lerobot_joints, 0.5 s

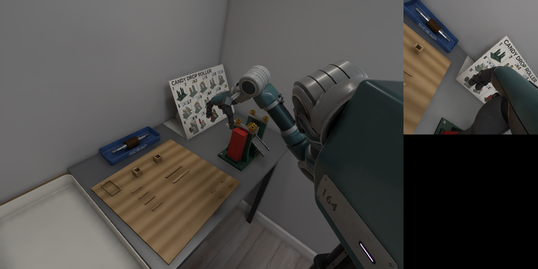R joints -34 13 72 140 30 -95 7, 141 -507 266, -14 -11 -98, 64 -77 -1, 88, tips 15 -5 125, 24 98 126, 6 99 125, -10 41 66, -21 39 59. Torso joints 846. Base. Camera 351 146 703, -18 -78 -60, -98 14 11
{"j1.pos": -33.5, "j2.pos": 12.9, "j3.pos": 72.3, "j4.pos": 140.5, "j5.pos": 30.0, "j6.pos": -95.3, "j7.pos": 6.6, "grip.pos": 92, "thumb_x.pos": 15.4, "thumb_y.pos": -5.0, "thumb_z.pos": 124.6, "index_x.pos": 23.7, "index_y.pos": 98.4, "index_z.pos": 125.7, "middle_x.pos": 6.1, "middle_y.pos": 98.6, "middle_z.pos": 125.4, "ring_x.pos": -9.8, "ring_y.pos": 40.5, "ring_z.pos": 65.6, "little_x.pos": -21.4, "little_y.pos": 38.6, "little_z.pos": 59.1, "t1.pos": 845.6, "forward.pos": 0.0, "left.pos": 0.0, "turn_left.pos": 0.0}

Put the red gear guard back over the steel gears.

{"done": true}
